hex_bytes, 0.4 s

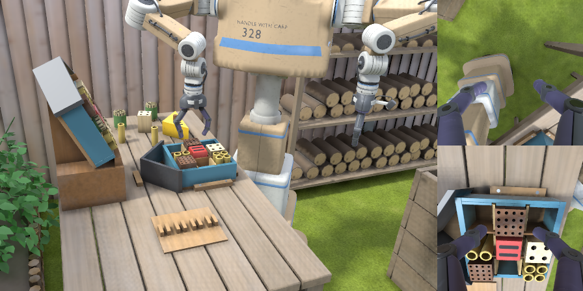R -65 593 1313, 0 100 0, 93 0 36, 67, tips 0 -42 146, 0 42 147. L 455 525 1180, -1 100 1, -40 0 -91, 68, tips 0 42 146, 0 -42 146. Base. Camera 715, 2 44 90, 100 -4 0

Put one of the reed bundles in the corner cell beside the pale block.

8038007A880080080075E8008008008008008008017FC7FF80080080075A800800800800800800800800800
